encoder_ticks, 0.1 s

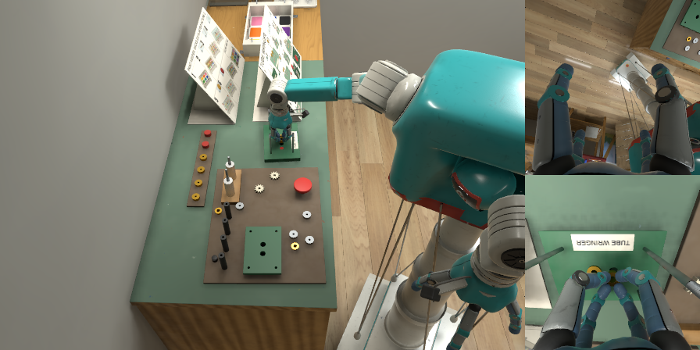R joints -49 18 59 82 52 -79 -61, -176 -647 51, -1 0 -100, 96 -26 -1, 11, tips 0 -13 122, 15 0 122, 0 12 122, -12 0 122. L joints 106 25 -65 79 -74 102 -11, 418 -7 507, 0 0 -100, 0 -100 0, 126, tips 0 73 123, 73 0 123, 0 -73 123, -73 0 123. Torso joints 664. Base. Camera 782 -120 1165, -53 -35 -77, -48 87 -6
1492,2252,2718,2980,2634,1151,1359,11,0,-13,122,15,0,122,0,12,122,-12,0,122,3250,2335,1307,2950,1202,3208,1924,126,0,73,123,73,0,123,0,-73,123,-73,0,123,664,0,0,2048

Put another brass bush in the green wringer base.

1495,2253,2716,2975,2633,1154,1359,0,0,-3,116,-1,0,114,0,-5,113,2,0,113,3250,2335,1307,2949,1202,3208,1924,126,0,73,123,73,0,123,0,-73,123,-73,0,123,664,0,0,2048
